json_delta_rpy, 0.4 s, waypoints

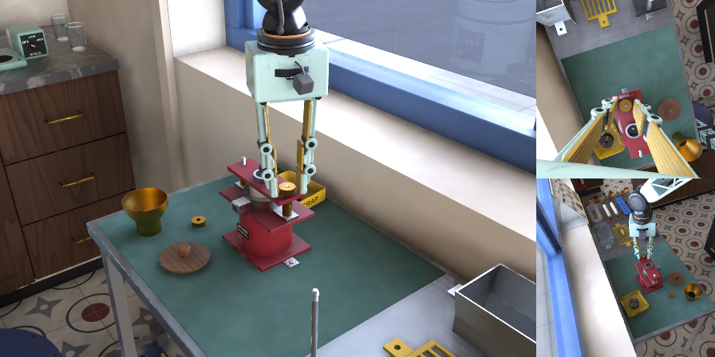R 589 -653 178, 0 0 -100, -91 41 0, 39. Base. Camera 67 -1357 677, 49 72 -49, 82 -57 -2

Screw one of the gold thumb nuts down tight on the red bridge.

{"arm": {"position": {"x": -0.2, "y": -0.4, "z": -0.3}, "rotation": {"roll": 0.0, "pitch": 0.0, "yaw": 7.4}, "grip": 0.00}, "base": {"forward": 0.1, "left": 0.0, "turn_left": 0.0}}
